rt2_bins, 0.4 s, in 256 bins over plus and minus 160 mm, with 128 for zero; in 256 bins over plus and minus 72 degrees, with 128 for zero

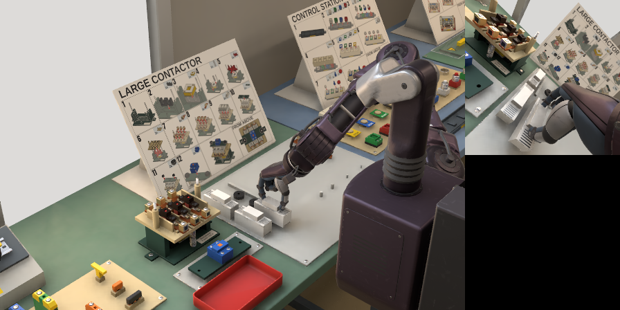R 420 -130 59, 0 0 -100, 100 0 0, 24, tips 13 14 104, 13 65 105, 6 37 53, -8 35 48, -18 34 43. Base. Camera -394 896 979, 58 -63 -52, -74 -67 -1

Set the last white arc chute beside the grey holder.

0 128 128 121 128 128 128 224 128 117 131 127 139 131 128 128 128 128 128 128 128 128 128 128 128 128
